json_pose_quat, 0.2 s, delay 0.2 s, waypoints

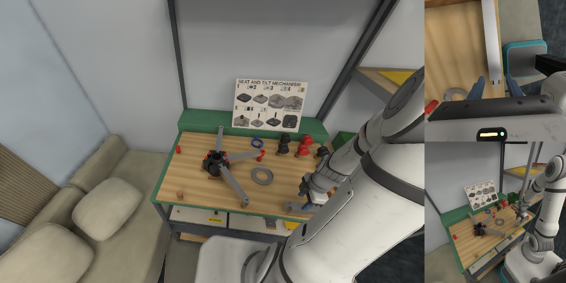R 335 -168 122, 0 0 -100, -100 2 0, 48. Base. Camera 5 161 737, 71 10 -70, 14 -99 0
{"arm": {"position": [0.335, -0.168, 0.122], "rotation": [0.001, 0.701, -0.713, 0.000], "gripper": 0.048}, "base": [0.000, 0.000, 0.000]}

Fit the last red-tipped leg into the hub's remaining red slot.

{"arm": {"position": [0.337, -0.169, 0.075], "rotation": [0.001, 0.702, -0.713, 0.000], "gripper": 0.045}}
